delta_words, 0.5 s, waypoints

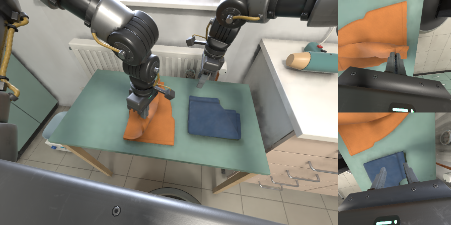R 125 395 445, -17 99 3, 18 0 98, 48. L -91 439 309, -10 99 -4, -46 -8 -88, 4. Base. Camera 562, 0 81 59, 100 0 0

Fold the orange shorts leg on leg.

R left 41 away 9 ccw 4 L left 30 near 6 ccw 4 open 1 B500500466
